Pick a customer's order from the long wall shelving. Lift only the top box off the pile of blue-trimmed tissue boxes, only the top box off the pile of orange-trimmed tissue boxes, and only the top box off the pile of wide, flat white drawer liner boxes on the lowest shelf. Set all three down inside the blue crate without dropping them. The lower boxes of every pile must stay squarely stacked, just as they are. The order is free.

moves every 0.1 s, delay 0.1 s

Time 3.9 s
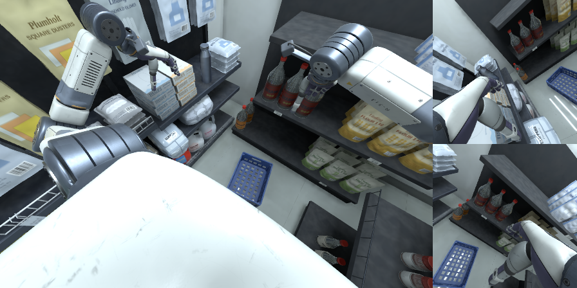C559 R573584348500600500561500580096t515488623i521606624m504606625r487607622l472604602e610548264 L452584374500600500439500421096t515512623i521394624m504394625r487393622l472396602e391583307 E538559

hold
E490496
E465488
E432476
E403465
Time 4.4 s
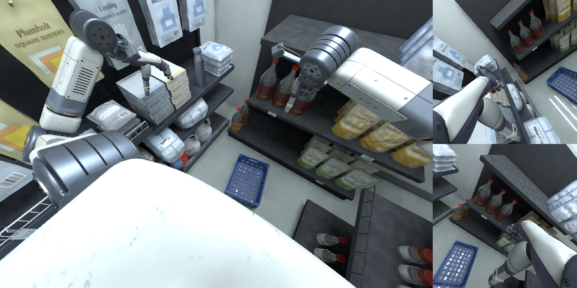C557 R564585353500600500554500584096t515488623i521606624m504606625r487607622l472604602e607548272 L441584369500600500445500416096t515512623i521394624m504394625r487393622l472396602e386583297 E534557

E387459
E390461
E412469
E447481
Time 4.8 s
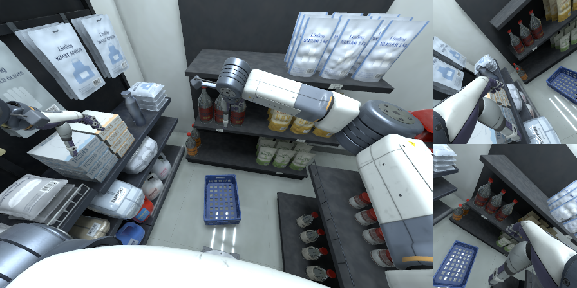C548 R504588365500600500512500599096t515488623i521606624m504606625r487607622l472604602e579551312 L387587326500600500488500401096t515512623i521394624m504394625r487393622l472396602e370586237 E508548

hold
hold
hold
hold
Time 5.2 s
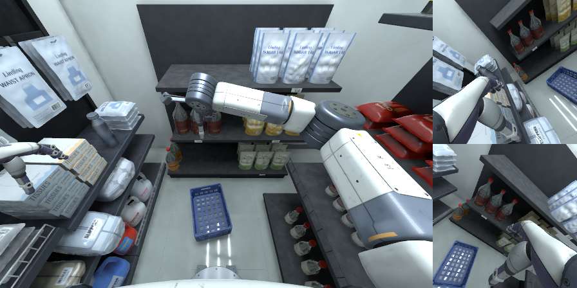C545 R487589364500600500498500600096t515488623i521606624m504606625r487607622l472604602e568552320 L376588309500600500501500400096t515512623i521394624m504394625r487393622l472396602e370587219 E500545

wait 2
Lt501500500i500499500
Lt515491503i502491496m500495500r500499500
Lt543462498i506477487m500480496r498490497l498498499
Lt556430481i510469479m501466487r495481491l492493495
Lt541415464i511466472m502460478r492468480l486486488
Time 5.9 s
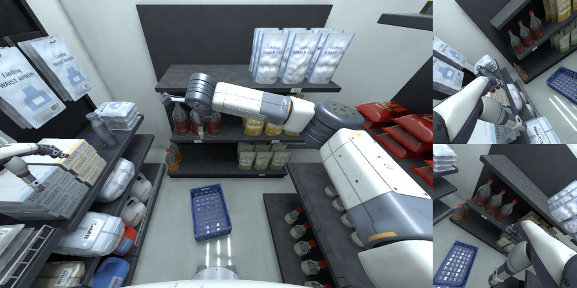C545 R486589364500600500498500600096t515488623i521606624m504606625r487607622l472604602e568552320 L376588309500600500501500400096t543493625i524382619m504381624r486388620l471395602e370587218 E500545

Lt514433464m502471479r492473481l485482482
Lt496462477m501483484r495482485l487487485
Lt492487493m500493492r497490489l491494491
Lt495496499l495497495
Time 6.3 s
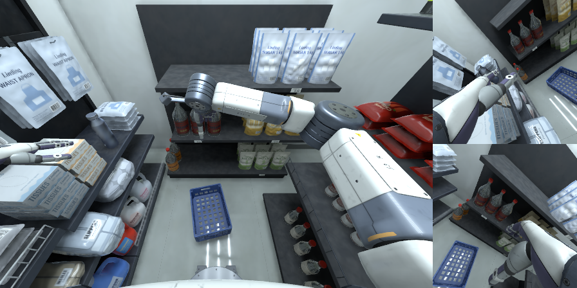C545 R486589364500600500498500600096t515488623i521606624m504606625r487607622l472604602e568552320 L376588309500600500501500400050t571415587i534355595m506345600r478357599l454378586e370587218 E500545

Rt501500500i500501500 Lt498498500
Rt515509503i502509496m500504500r500501500 Lt500499499
Rt543538498i506523487m500517496r498510497l498502499
Rt556570481i510531479m501537486r495525488l492509494
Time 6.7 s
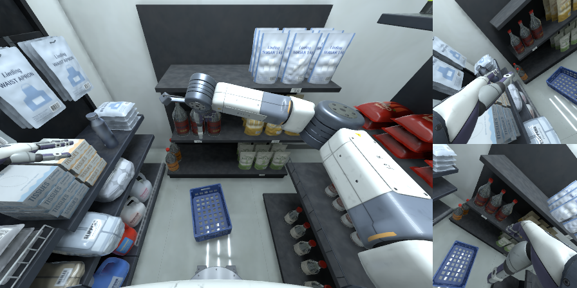C545 R486589364500600500498500600096t523492624i522608623m504609625r487607622l472604602e568552320 L376588309500600500501500400048t568412587i534355595m506343598r477352594l451376582e370587218 E500545

Rt540586463i511534472m502540479r492529483l485515487
Rt515567464m502532477r492525482l484514486
Rt497537478m501516484r494518483l487511486
Rr497511487l492506490
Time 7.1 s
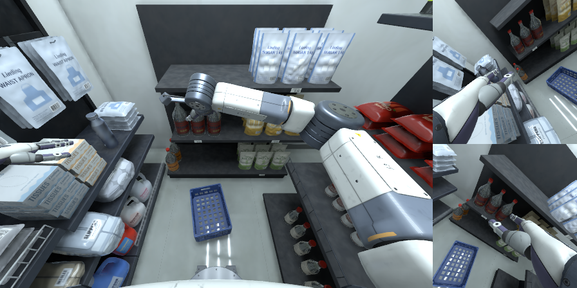C545 R486589364500600500498500600054t574579591i533643597m506653603r479639603l456619589e568552320 L376588309500600500501500400049t568413587i534355595m506343598r477352594l451376582e370587218 E500545

Rt495504499
R498501496498500501500t498502499i500495506m500492510r501493508l499497503 L501500500i500505506m500507508r501506508l501505506
R488505481491500504500i499490511m500486515r502486515l502493507 L504502499501499498500i499510511m500512513r501512512l502509510
R479509465484500506500r502486515 L507504498501499497500
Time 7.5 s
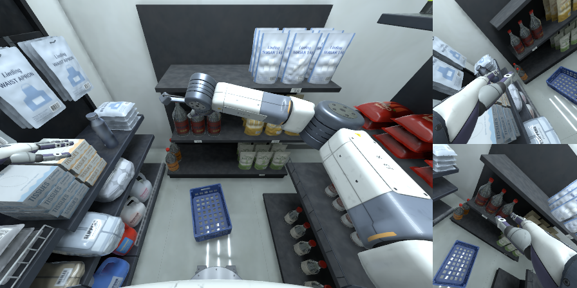C545 R486589362499600498498502600046t569587587i534642598m506653603r478644598l452620588e568552320 L376588309500600500501500400045t569413587i534358598m506347602r477355598l452379586e370587218 E500545

R474511457481500508500i499493506m500489509r501489509l502494505 L508506498501499496500i499507506m500513512r501511510l501505505
R473511455479500508500i499495504m500495503r500496503l501495503 L508506498501499496500i499505504m500505505l501504503
R474508453478499508500i501504496m500500499r500502498l499504496 L509505499502498495500i499504502m500505504r501506505l501503502
R476504453478499508500t499501500m500497503r500498501l498506494 L510505500502498495500i501491492m500498498r500500499l498494493
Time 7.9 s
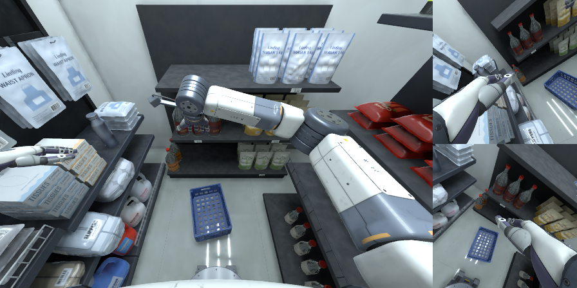C545 R475593344489595471497529596032t569587587i532629611m506639615r479631611l455609598e563557321 L379590308505600502503502400032t569413587i532371611m506359615r479368610l454390597e372590217 E500545

R477501452478500508500t497502499i501504496m500491506r501493504l499504496e489507500 L511506500502498495500t499499500i501493493m500501500r501502501l499494494
R479497452478501507500t497503499i499497501m500486509r501488507l501498501e489505500 L511506501501499495500t497498499i501497497m500506504r501507504l499497497
R480493452477500506500t497502499i499496502m500488507r502488507 L511506502501498495500t495496498i499506504m500511507r502512508l501503502
R482490453477500506500t496502499i500498500m500487507r502487507l500499500 L512505503501498495500t495496498i500505503m500512508r501513508
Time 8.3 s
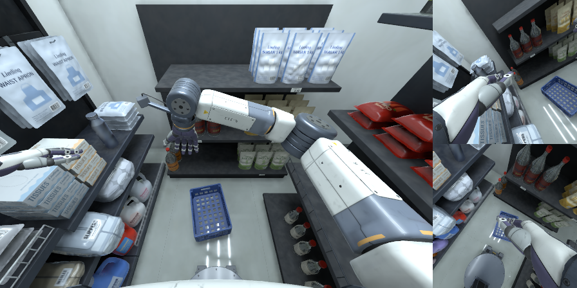C545 R466592323480580444493556583025t566590586i532629611m506630621r480623615l455609598e559561321 L384592309513599504506504400030t567411586i532369610m506363617r480373613l454389596e374593216 E500545

R483486453476500506500t498501499i500501498m500488505r502488505l499502498e492505499 L513505503502498495500t495497498i500501500m500512507r501513507
R486482453476500506500t496502499i501503497l499503497e495504499 L514505504502498494500t496497499m500511505r501510504l500498498
R488477454475501505500t505497501i501505496m500517490r498516491l499502497e493506499 L514505505501498494500t497498499i500496496m500508503r501507503l499497497
R490474456475501504500e490515497 L514505507501498494500t506504502i500496496m500487492r498483491
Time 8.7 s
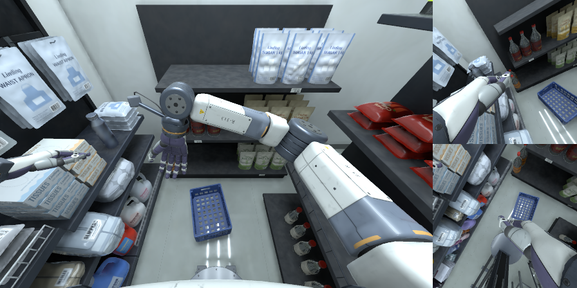C545 R460585303475556421487579560015t563592585i532626614m506617627r482610621l455607599e555564320 L390595310520598507509506401016t561407584i531376614m506378625r481388621l455393600e375596216 E500545

R491471459474500504500e489517496 L515505508501498494500t507505502i500496496
R493468461474500504500t502498501i500503497l499503497e490516496 L516505509501498493500t507505502m500486492
R497463464474500503500e497505499 L518504510501497493500
R501458468473500502500e500500500 L519503511501497493500l499497497
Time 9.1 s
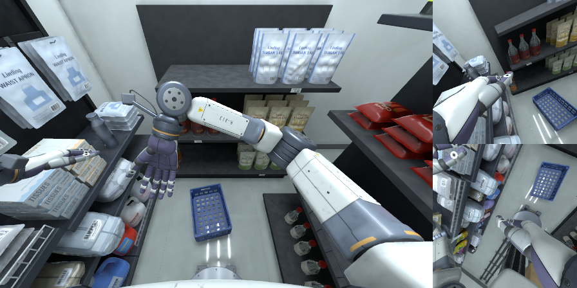C545 R457572286472524407484594529030t568588586i532628612m506637616r480629611l455607599e551570319 L396597314528595509513506401027t567412586i531375614m506363617r479371612l455393599e376597217 E500545

R503456474473500502500e499504499 L519502512500497493500i501496496
R505454477473500502500e502504499 L520502514500497492500i501496496
R507453481473500501500e504501500 L521502515500497492500i501496496
R509450486472500500500e504502500 L522501516500497492500
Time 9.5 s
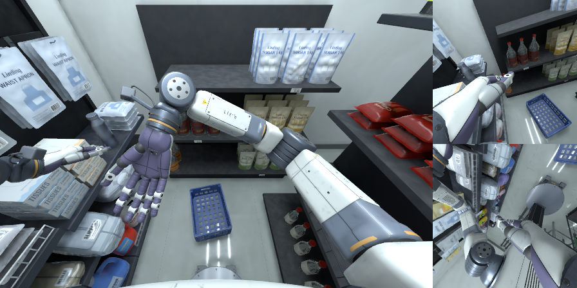C545 R458552275472487405482598492030t569587587i532627612m506637616r480629611l455607599e551571318 L404598319538592511518504402029t568412586i531374614m506363616r479370612l455393599e375598220 E500545

R512450492472500500500 L522500516500497492500
R514450497472500499500 L522499517500497492500
R516451502473499498500 L523499518499497492500
R518452507473499498500 L524498519498497492500
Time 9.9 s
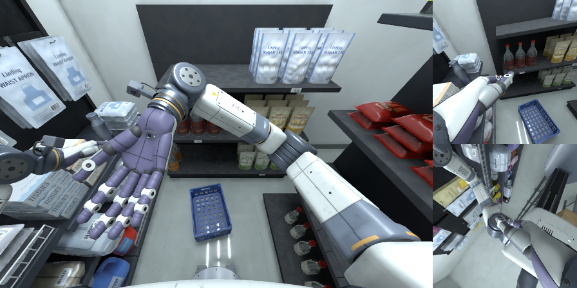C545 R463530272471453417484588456030t569587587i532627612m506637616r480629611l455607599e552573318 L414597326547587512522502402029t568412586i531374613m506363616r479370612l455393599e374596226 E500545

R520454513474499498500 L525497519498496493500
R521455518473499497500 L526497520498496493500
R522457521473498497500 L526497520498496493500
R523459524474498497500 L526496520497496493500
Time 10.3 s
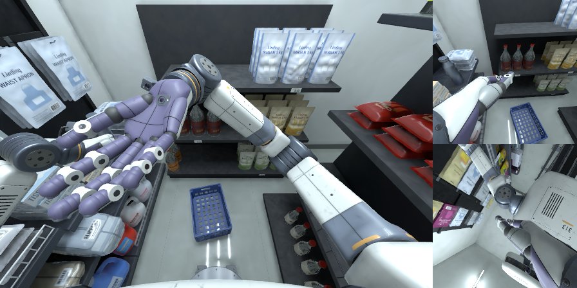C545 R471510279469427439489567426030t569587587i532627612m506637616r480629611l455607599e554577317 L424596334555583512527496404029t568412586i531374613m506363616r479370612l455393599e371592236 E500545

R524462528475498497500 L526495520497496493500
R525464531474498496500 L527495520497496493500
R526467534474498496500 L528496520497496494500
R527470535475498496500 L528495520496495494500
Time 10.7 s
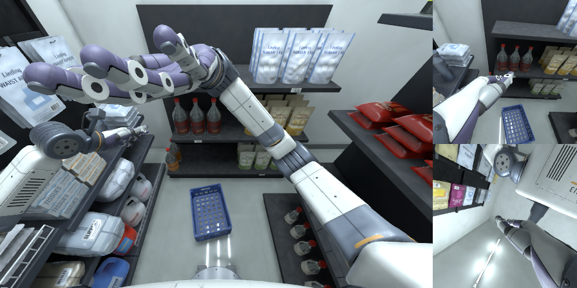C545 R481494291466412467494537407030t569587587i532627612m506637616r480629611l455607599e557581316 L435594342562577512531489406029t568412586i531374613m506363616r479370612l455393599e372592248 E500545

R527473537475497497500e516508496 L528495519496495495500
R527476539475497497500 L528495519496495495500
R528479541475497497500 L528496518496495495500
R529482543475496497500 L529496518495494496500
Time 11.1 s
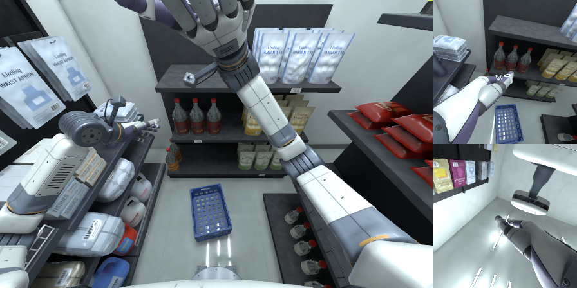C545 R491483308461408497500503400030t569587587i532627612m506637616r480629611l455607599e563584315 L446592350567573512537481409029t568412586i531374613m506363616r479370612l455393599e380597263 E500545

R528486543475496497500 L528497517495494497500
R528489544475496498500 L528497517496494497500
R529493544475496499500 L528498516496494497500
R530495544475496499500 L527497516496494497500
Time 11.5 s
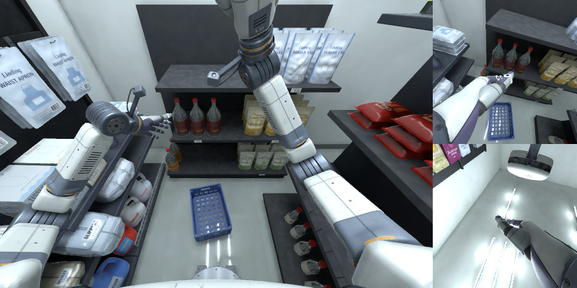C545 R502478327456414526505469405030t569587587i532627612m506637616r480629611l455607599e569587313 L458591358570571513543474413029t568412586i531374613m506363616r479370612l455393599e389599277 E500545

R530498545474496499500 L527498515496493498500
R531501546474496500500 L527499515496493499500
R530504545475496501500 L527500514496493499500
R530507544475496502500 L526500513497493499500
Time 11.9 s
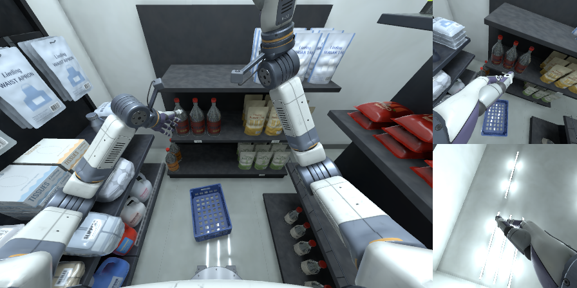C545 R514478346453429551510438422030t569587587i532627612m506637616r480629611l455607599e575590310 L469590364570570515550468420029t568412586i531374613m506363616r479370612l455393599e400600287 E500545

R529510543475496503500 L525501512497493499500
R530513543475496503500 L524502511497492499500
R530517542475496504500 L524502511498492499500
R530520541475496505500 L524503511498492500500
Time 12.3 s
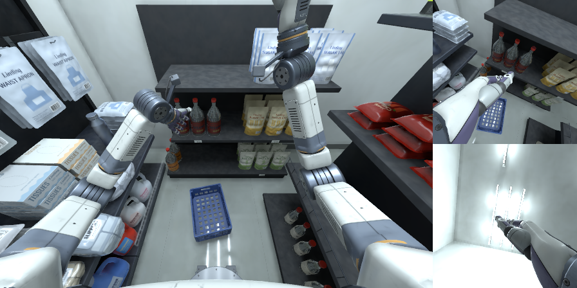C545 R526483365450449570516415449030t569587587i532627612m506637616r480629611l455607599e578593308 L479591369569569520557463427029t568412586i531374613m506363616r479370612l455393599e410599295 E500545

R529524540475497506500 L523503510498493500500
R529526538475497506500 L521505509498493500500
R528528536475497506500 L520505509499492500500
R528530535475497507500 L520505509499492500500
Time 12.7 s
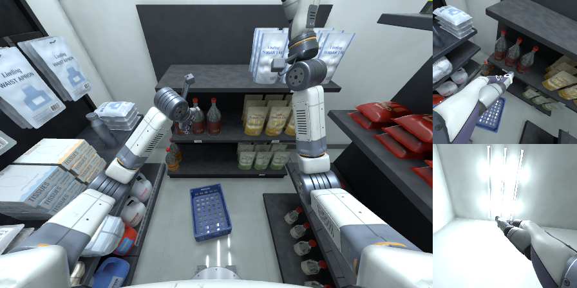C545 R537494381449472581525405482030t569587587i532627612m506637616r480629611l455607599e576598305 L488592373567570525564461434029t568412586i531374613m506363616r479370612l455393599e420599300 E500545

R528534533475498508500 L520506508499493500500
R526536531476499508500e482508498 L519507507499493500500e517497507
R524539529476499508500e493506497 L518507507500493500500e512492508
R523541527476499509500e507504496 L517506507500492500500e507489509
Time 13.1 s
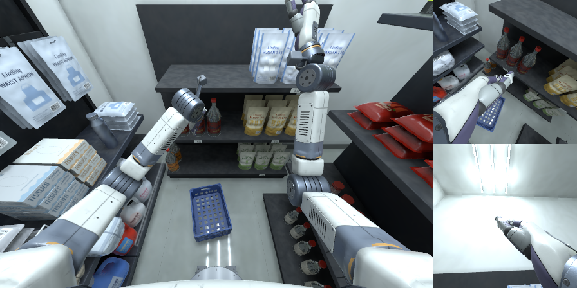C545 R548508395448495585535408516030t569587587i532627612m506637616r480629611l455607599e570601304 L495595377564570531571460442029t568412586i531374613m506363616r479370612l455393599e428598303 E500545

R523544524475499510500e518502494 L517507506500493499500e506488509
R521540520478500509500e517501495 L516507505500494499500e505489507
R513525512486500505500 L509505503500496500500e503493504
hold
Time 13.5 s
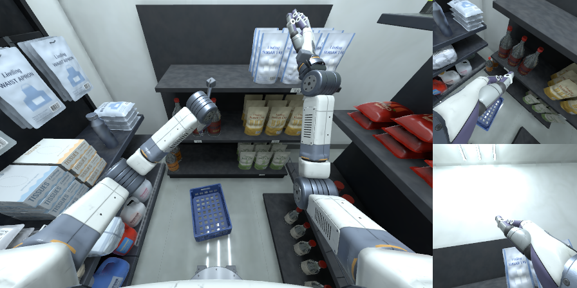C545 R556526404446516583545422544030t569587587i532627612m506637616r480629611l455607599e575602302 L502597380562570537576460448029t568412586i531374613m506363616r479370612l455393599e431594307 E500545

R499501500 L499500500
hold
hold
hold
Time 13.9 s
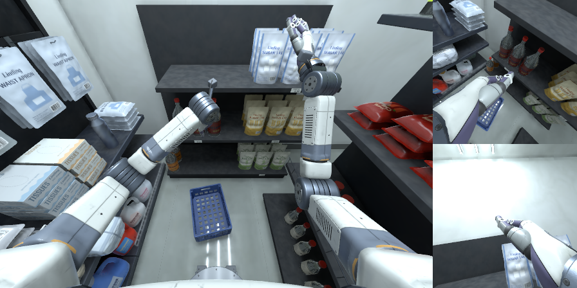C545 R557527404446517582545423546030t569587587i532627612m506637616r480629611l455607599e576602302 L502598380561570537576460449029t568412586i531374613m506363616r479370612l455393599e432593307 E500545

hold
hold
hold
hold
hold
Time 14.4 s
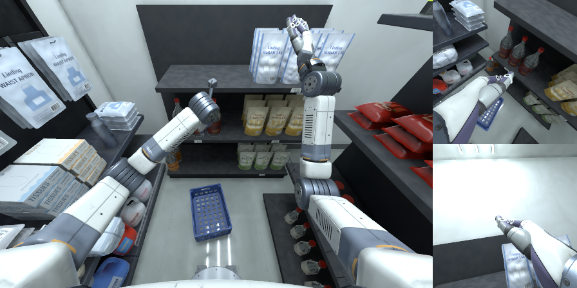C545 R557527404446517582545423546030t569587587i532627612m506637616r480629611l455607599e576602302 L502598380561570537576460449029t568412586i531374613m506363616r479370612l455393599e431593307 E500545

hold
R507519507490500504500 L506503502500498499500e502496503
R514538513481500508500 L511507504500495499500e505492506
R517551515476500510500e505504496 L515509505500493499500e510493505
R516552512476501510500e512503494 L515509504501493499500
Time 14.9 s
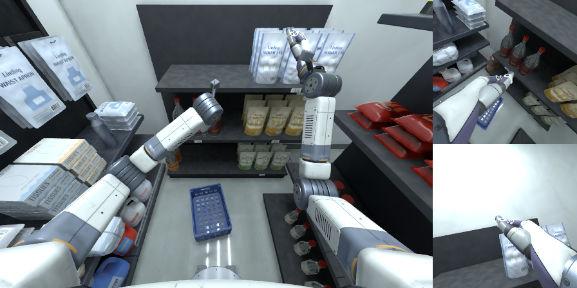C545 R560536407444527578550435558030t569587587i532627612m506637616r480629611l455607599e575603302 L505599381560569540578460452029t568412586i531374613m506363616r479370612l455393599e433591309 E500545

R514553508476501510500e510503494 L515509503501494499500
R512553505476501510500 L513509503501494499500
R509553503476501510500 L512509503500494499500
R507555500475501509500 L512510503500494499500
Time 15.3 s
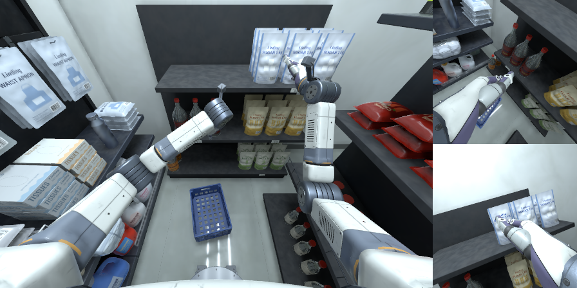C545 R565559410440543567557465574030t569587587i532627612m506637616r480629611l455607599e578604300 L510603383557568546581459459029t568412586i531374613m506363616r479370612l455393599e438591309 E500545

R505554497476501509500 L512511503500495498500
R504554494476501509500 L512511502501495498500
R501554491476502509500 L510511502501495498500
R499554489475502508500 L510510501501495498500
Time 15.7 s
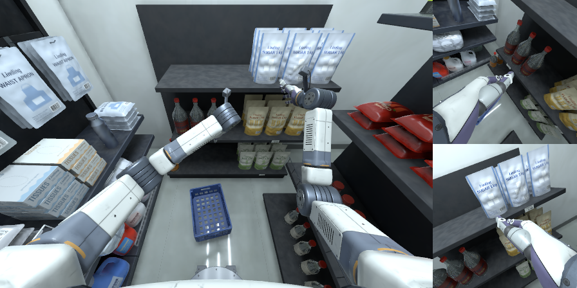C545 R567581408434555551561499579030t569587587i532627612m506637616r480629611l455607599e577606298 L515607384555566550583457465029t568412586i531374613m506363616r479370612l455393599e444593309 E500545

R497554486475501508500 L510510501500495498500
R496552483475501508500 L511510501500495497500
R495551481476501508500 L511511501500495497500e510500500
R494547481478501507500 L510510500500495497500e507498501
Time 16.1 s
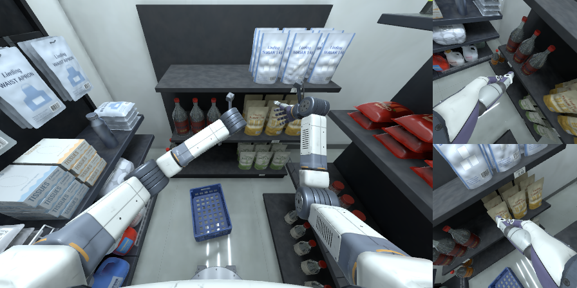C545 R565603401428562532561533572030t569587587i532627612m506637616r480629611l455607599e576608297 L519611385554564554584454471029t568412586i531374613m506363616r479370612l455393599e449594308 E500545

R495531487485500504500 L505506500
hold
L500500500
R500499500
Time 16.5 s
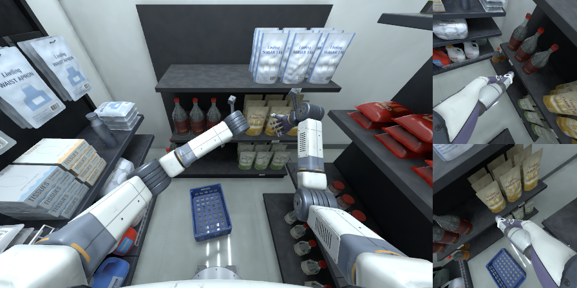C545 R564613396425563521559548565030t569587587i532627612m506637616r480629611l455607599e576610296 L521613385553563556584453474029t568412586i531374613m506363616r479370612l455393599e451594308 E500545

hold
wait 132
R500498500 L500498500
R500492500e501491500 L500492500e500491500
R500483500e501482500 L500483500e500482500
